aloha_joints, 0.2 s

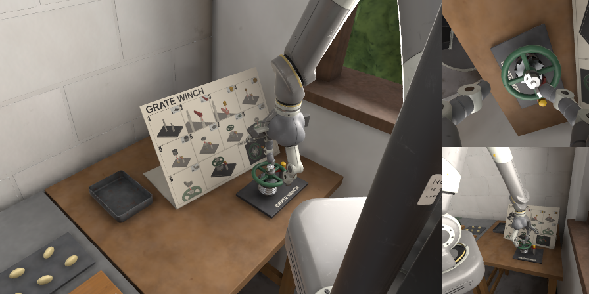R joints -17 21 1 132 -10 31 -5, 431 121 131, 0 -1 -100, 96 29 0, 70, tips 0 -48 174, 30 124 157, 0 46 177, -30 124 157. Torso joints 870. Base. Camera -267 337 726, 80 -7 -60, -7 -100 2
[-0.296, 0.374, 0.023, 2.300, -0.170, 0.547, -0.088, 0.46, 0.000, -0.048, 0.174, 0.030, 0.124, 0.157, 0.000, 0.046, 0.177, -0.030, 0.124, 0.157, 0.870, 0.000, 0.000, 0.000]

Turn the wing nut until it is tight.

[-0.236, 0.339, 0.041, 2.366, -0.179, 0.511, -0.192, 0.47, 0.000, -0.048, 0.174, 0.030, 0.125, 0.158, 0.000, 0.047, 0.177, -0.030, 0.124, 0.157, 0.870, 0.000, 0.000, 0.000]
